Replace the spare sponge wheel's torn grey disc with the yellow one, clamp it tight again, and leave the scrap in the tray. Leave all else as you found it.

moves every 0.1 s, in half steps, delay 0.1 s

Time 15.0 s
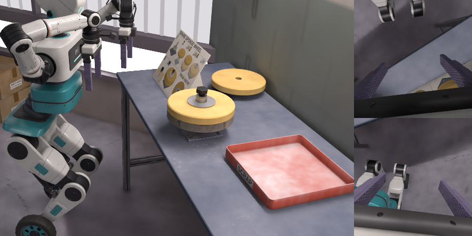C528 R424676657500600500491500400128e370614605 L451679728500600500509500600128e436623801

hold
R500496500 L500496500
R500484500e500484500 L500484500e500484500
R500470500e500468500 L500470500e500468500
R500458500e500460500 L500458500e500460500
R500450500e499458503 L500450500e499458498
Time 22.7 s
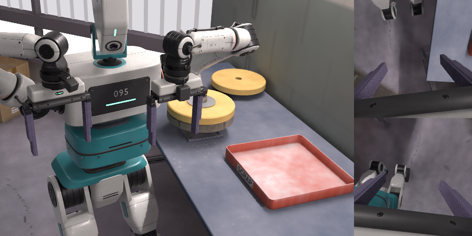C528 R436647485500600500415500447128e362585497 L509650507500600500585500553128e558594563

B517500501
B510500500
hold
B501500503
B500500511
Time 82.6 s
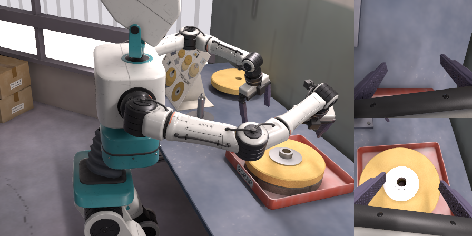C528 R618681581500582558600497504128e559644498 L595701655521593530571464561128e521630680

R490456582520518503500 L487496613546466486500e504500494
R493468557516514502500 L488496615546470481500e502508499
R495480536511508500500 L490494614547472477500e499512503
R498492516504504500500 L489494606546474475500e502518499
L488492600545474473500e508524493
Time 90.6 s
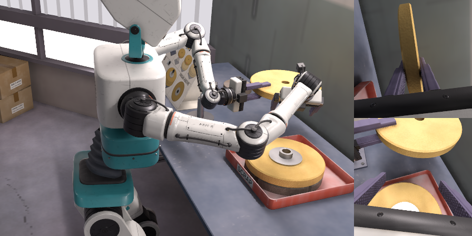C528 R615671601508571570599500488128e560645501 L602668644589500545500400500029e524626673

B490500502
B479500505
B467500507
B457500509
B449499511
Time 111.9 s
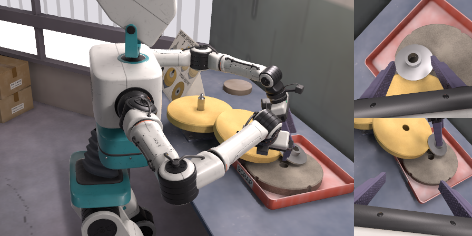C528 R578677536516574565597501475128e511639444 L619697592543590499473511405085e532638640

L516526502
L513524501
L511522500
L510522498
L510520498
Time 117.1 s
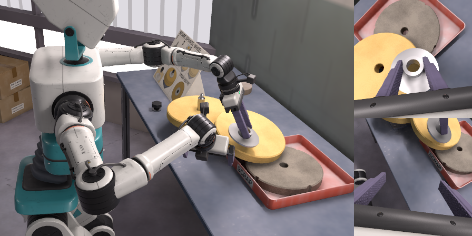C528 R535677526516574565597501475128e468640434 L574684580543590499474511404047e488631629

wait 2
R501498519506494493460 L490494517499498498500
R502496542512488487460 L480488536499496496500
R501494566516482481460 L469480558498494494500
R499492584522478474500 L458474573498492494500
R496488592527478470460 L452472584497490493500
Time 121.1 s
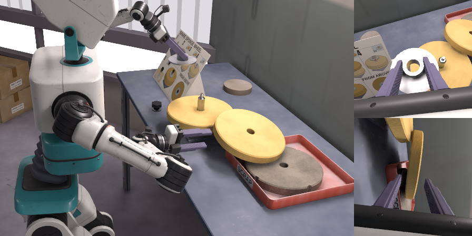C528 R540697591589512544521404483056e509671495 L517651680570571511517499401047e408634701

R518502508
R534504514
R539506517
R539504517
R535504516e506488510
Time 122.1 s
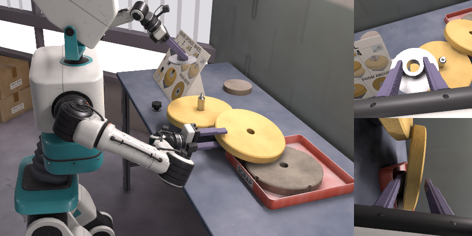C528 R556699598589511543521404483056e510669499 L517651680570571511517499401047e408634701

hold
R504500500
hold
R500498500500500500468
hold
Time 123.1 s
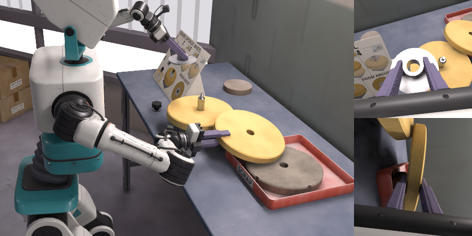C528 R559700600589512544521404483029e510668500 L517651680570571511517499401047e408634701

hold
R500498500500500500493
hold
R500500500502500499500
hold
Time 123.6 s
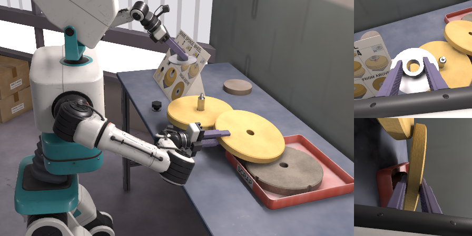C528 R559700600589513543521404484029e510668500 L517651680570571511517499401047e408634701

R499498498502500499504
hold
R500498500
hold
hold
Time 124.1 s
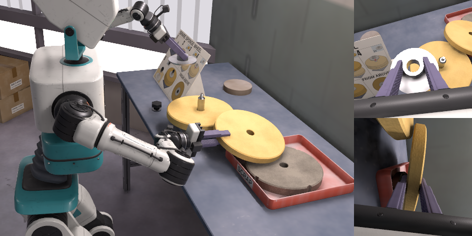C528 R559700600589512543521404483029e510668500 L517651680570571511517499401047e408634701

R499486498499498498500
R501470497499496498500e508478488
R499460498500494496500e509472485
R493458503500492494500
R486454508498490490500
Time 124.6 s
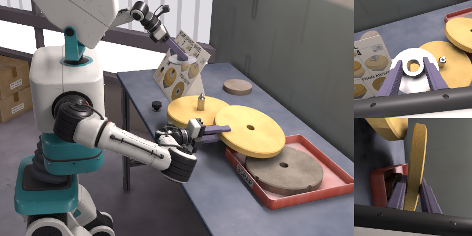C528 R558693599587511547521403486029e512663497 L517651680570571511517499401047e408634701

R482446514497486488500
R477440518498484490500
R476434520498482490500e508458488
R472436522497480488500
R469442525497480486500
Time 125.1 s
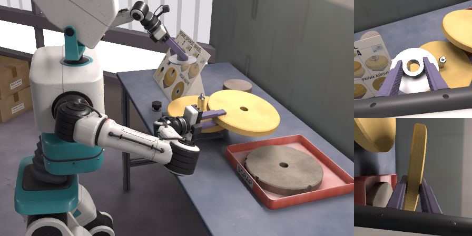C528 R553678604580506559514401491029e513656493 L517651680570571511517499401047e408634701

R462452535497484488500
R457466543498486490500
R448482549499488492500e508492536
R447494551499488492500
R446500554500488494500
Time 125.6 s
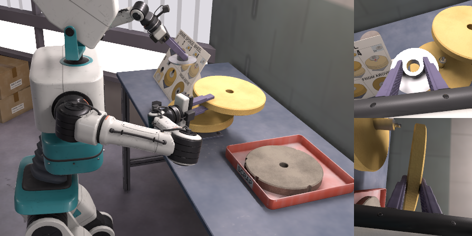C528 R541669615571502570507400496029e515650497 L517651680570571512517500401047e408634701

R446502552498490494500
R446500552498490494500
R447502551500488494500e500502548
R455502544500490494500e498500544
R463500536500492496500e497502536
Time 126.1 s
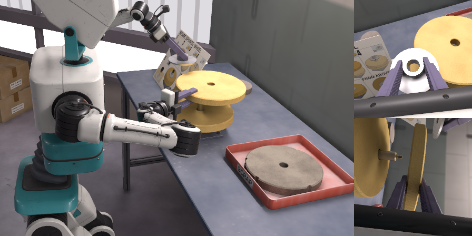C528 R526670629564500577502400499029e515652510 L517651680570571512517499401047e408634701

R472500526501494497500e497504525
R481500516501496497500e498504516
R492500507e499506507
Re500502500
hold
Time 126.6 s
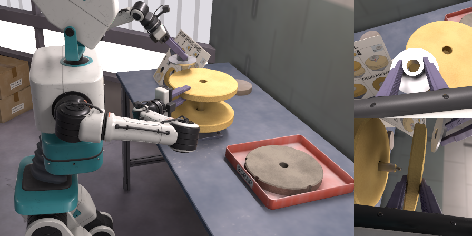C528 R521671634561500579501400499029e515652517 L517651680570571511517499401047e408634701

hold
R500514500
R497530499
R497536499
R499534498499500498500
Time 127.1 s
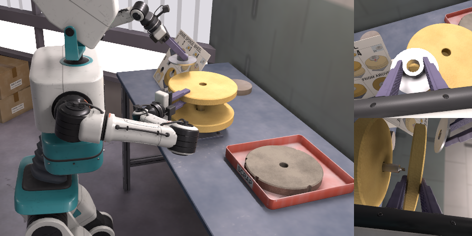C528 R521675634561500579501400499029e514655517 L517651680570571511517499401047e408634701

R500528500
R498524501
R498520501
R500518500
R499520498
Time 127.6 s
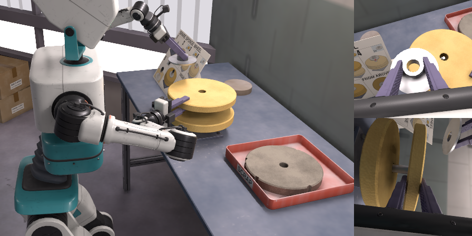C528 R521682634561500579500400500029e513660517 L517651680570571511517499401047e408634701

R499524498
R500528500
R500532500e495514504
R500526500
R500520500
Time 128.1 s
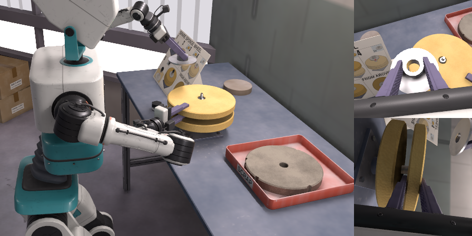C528 R521690634561500579500400500029e511664517 L517651680570571511517499401047e408634701

hold
R500502500
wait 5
R500496500
hold
hold
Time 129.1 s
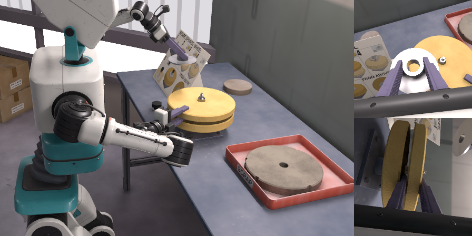C528 R521692634561500579500400500029e511666518 L517651680570571511517499401047e408634701

hold
R499498498500500500510
R499496498500500500516
R500490500502500499500
R499488498502500499517
R498494494
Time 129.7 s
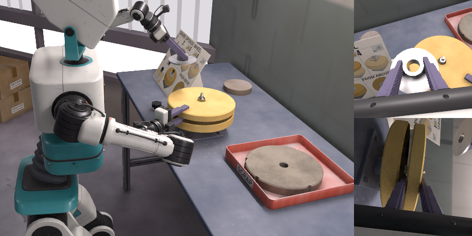C528 R521691634561501579501400500041e511665517 L517651680570571511517499401047e408634701

R495498493 L501500497
R488500486 L505506491
R482500477 L512512482
R479500474 L520518475
R479498474e501500487 L524522469
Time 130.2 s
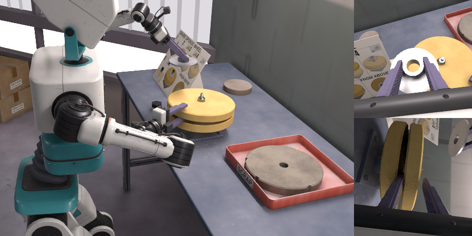C528 R518690630561500579501400500046e511666514 L519653677570571511517499401047e411634701

R481500475e501500487 L527526465
R482500477e499504487 L529526465
R479498474e499504487 L529528465
R479494470e501500480 L527528465
R486488460500494500500e507482458 L527526465
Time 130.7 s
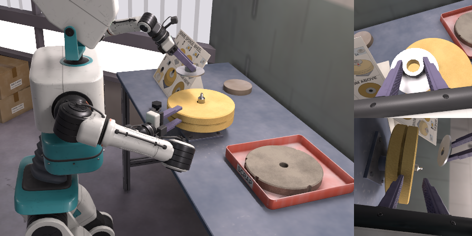C528 R513690624561500579501400500046e511666511 L527660669570571512517500401047e420634701

R494484448496486501500 L527526465
R505478438494480502500 L529526465
R512474433495476504500 L527526465
R512474433495474504500e486422379 L526524468498500501500
R511476435494476502500e472428386 L523520471e532498487
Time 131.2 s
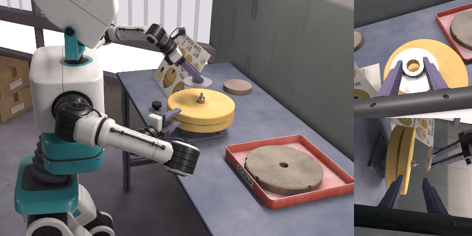C528 R513685609549504587502400503046e513654489 L535668660570571512517500401047e431636699

R508482449494482502500e469450411 L516516481
R506488465496488501500e473472438 L510508487
R501494482498494501500e484490470 L504504494
Re496496489
hold
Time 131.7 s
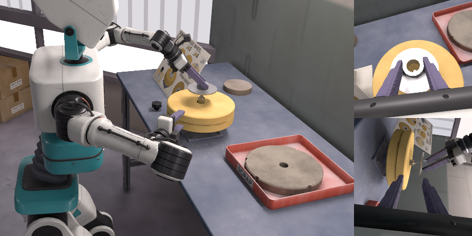C528 R514681597536509593504400508046e506642468 L539672655569571511517499401047e437636697

hold
hold
hold
L500510500
L497524499
L497530499
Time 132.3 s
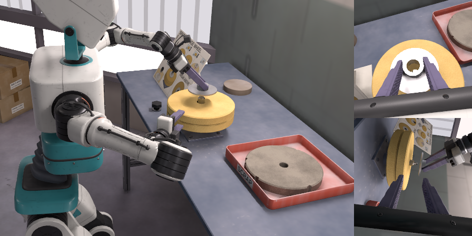C528 R514681597536509593504400508046e506642468 L539673655569571511517499401047e437636697

R500500500 L499526498
L500524500
L498522501
L498518501
R500500500 L499516498
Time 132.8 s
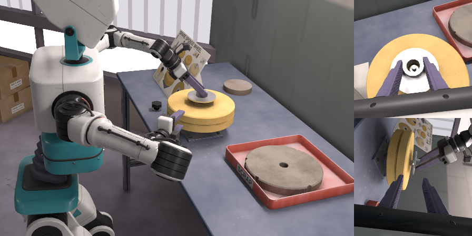C528 R515681597536509593504400508046e506642468 L538681655570571511517499401047e436639697

L499516498
L500516500
L500516500
L500516500
L500510500
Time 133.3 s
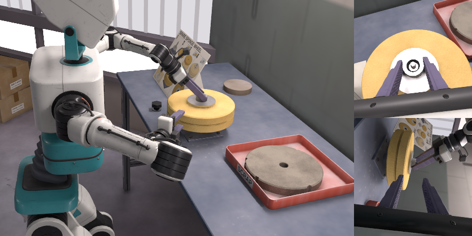C528 R515681597536509593504400508046e506642468 L539686655569571511517499401047e436641697

hold
hold
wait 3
L500502500500500500514
hold
hold
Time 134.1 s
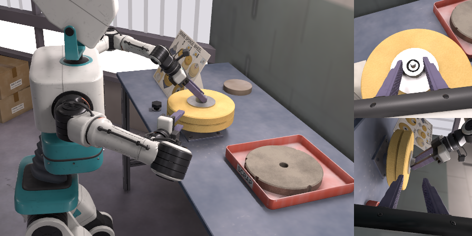C528 R514681597536509593504400508046e506642468 L538686655570571512517499401047e436641697

hold
hold
hold
L496488500
L488468498
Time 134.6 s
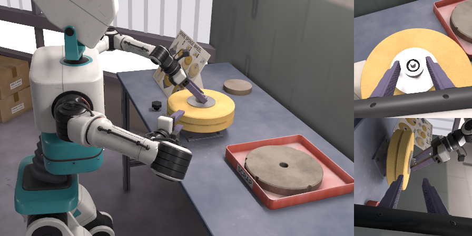C528 R514681597536509593504400508046e507642468 L538687655570571511517499401061e436641697

L481448497
L476438499
L470446510487486501500
L465468525465464505500
L463488536450444509500
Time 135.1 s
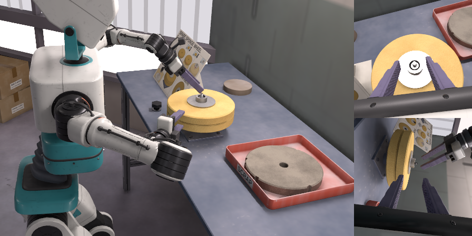C528 R515681597536509593503400508046e506642468 L533674655569571512521495402061e432637698

L466502539444432510500
L466510539444428512500e482492503
L464512538444426512500
L462510539446424511500
L459514542449424512500
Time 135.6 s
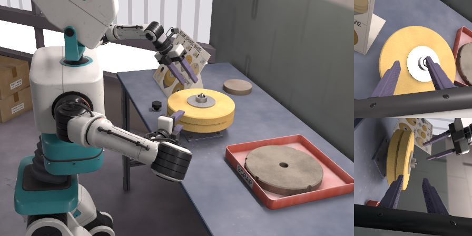C528 R515681597536509593504400508046e506642468 L523674665555583511573458447061e425636700

L458516545451422513500
L460520546456418513500
L460526546460416514500
L460530544465416514500
L459536542467416515500
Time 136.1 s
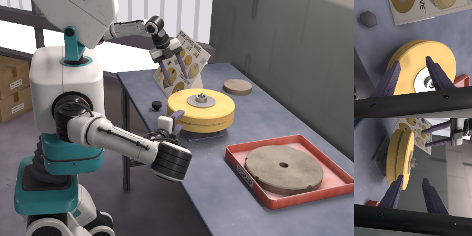C528 R515681597536509593504400508046e506642468 L511679677538592507586462533061e419637701

L458544545469414515500
L460548546476410514500
L461548544483410516500e493502503
L462550539485410517500e496502501
L461554542485410517500e494504502
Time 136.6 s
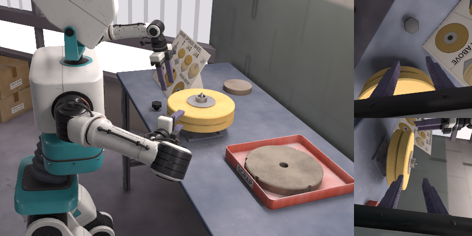C528 R514681597536509593504400508046e506642468 L500691689520598506532488594061e414639701

L461554542484412515500
L465550536486418514500
L470540527490436513500
L481528518492456507500
L489514511495474504500
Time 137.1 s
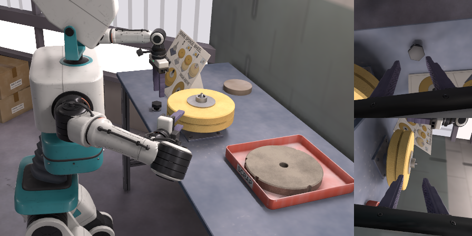C528 R515681597536509593504400508046e506642468 L489705700501600501454500589061e413641701

L496506506
hold
hold
hold
L497518499
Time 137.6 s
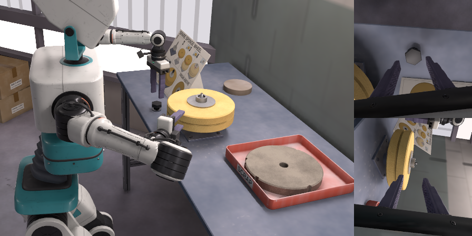C528 R515681597536509593504400508046e506642468 L488706701500600499447501585061e413641701

L497538499502502499500
L496544501
L498542501
L498540501
L500538500
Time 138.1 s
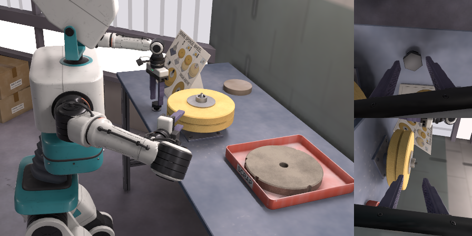C528 R515681597536509593504400508046e506642468 L488716701500600500448500585061e413642701

L500534500
L500528500
L500516500
hold
hold
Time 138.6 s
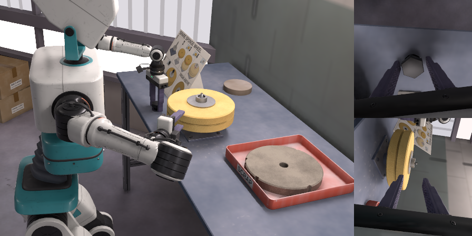C528 R515681597536509593504400508046e506642468 L488724701500600500448500585061e413644701

L500500500500500500473
hold
hold
hold
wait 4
L500476500
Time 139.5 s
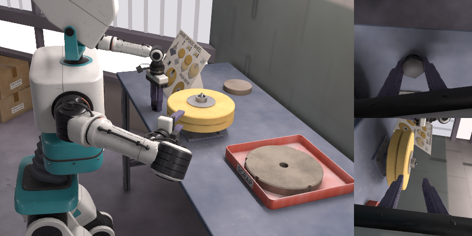C528 R515681597536509593504400508046e506642468 L488724701500600500448500585044e413644701

L502452499500498500500
L508434493500492500500
L517426483501482502500
L529416471501466502500e532484500
L538408461500452500500e546480497
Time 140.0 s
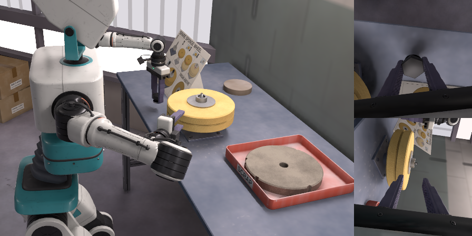C528 R514681597536509593503400508046e506642468 L490710699500600500442500582044e414642701

L543406457500446500500e554482495
L545410456498444501500e560480489
L548418453498444501500
L550430448500446500500
L554450446502444499500
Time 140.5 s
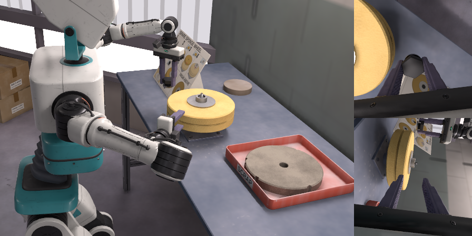C528 R515681597536509593504400508046e506642469 L502686688500600500410500543044e430637699

L556470445499440498500
L553480449499438498500
L550482452500438500500e555482471
L550482452500438500500e550470469
L550482452499438498500e545466467
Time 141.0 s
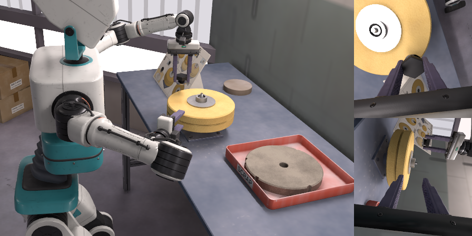C528 R515681597536509593503400508046e507642469 L516676673499600500401499488044e448632692

L548484453501436497500
L547486455501438497500
L550494452499442498500
L551500449499446498500
L540504460500458500500
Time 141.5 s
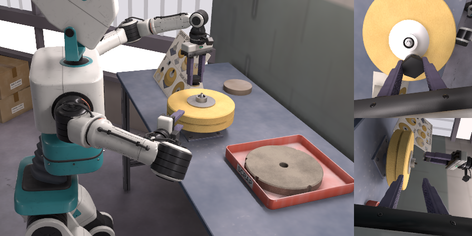C528 R514681597536509593503400508046e506642468 L530673660500600500425500434044e461626681

L524504475500474500500
L511502489499488498500
L504500499501496497500
hold
L498498501500500500500
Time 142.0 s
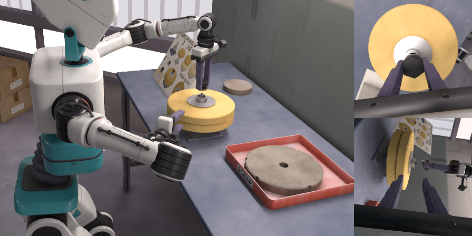C528 R514681597536509593504400508046e506642468 L536674654500600501442501419044e467626675

L498500501
L498508501
L499518498
L499522498
L500522500
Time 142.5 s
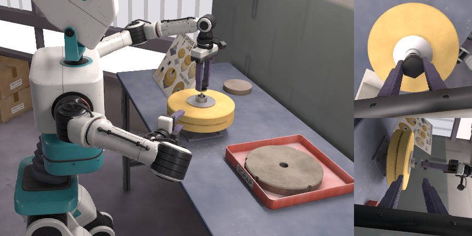C528 R515681597536509593504400508046e506642468 L536676654500600501442501419044e467627676

L500522500
L500518500500508500500
L498512501500546500500e499498503
L498504501501586502500
L498502501501606502500
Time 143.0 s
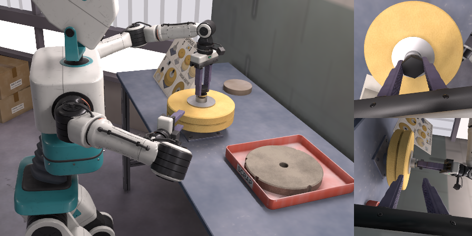C528 R515681597536509593504400508046e506642468 L536680654501600500430501429044e466629677

L498502501501610502500
L498502501501608502500
L498502501501608502500e498498501
L498502501501608502500
L499502503503608501500
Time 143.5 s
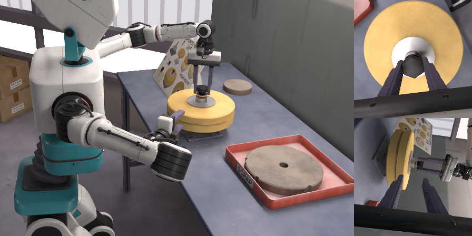C528 R515681597536509593504400508046e506642468 L536680654501600500403501523044e466630677

L499502503503610501500
L501502502503610501500e501498497
L500502500502608499500
L500502500502608499500
L500502500502608499500e502496499
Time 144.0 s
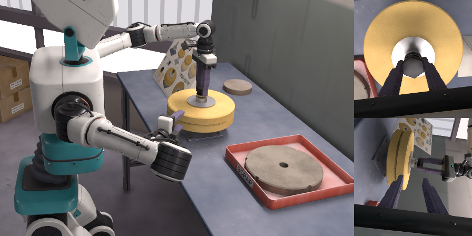C528 R514681597536509593504400508046e506642468 L536681654500600499471501596044e466630677

L500502500502608499500
L500502500502610499500
L502502499502610499500
L501502497502608499500e498500501
L499502498502608499500
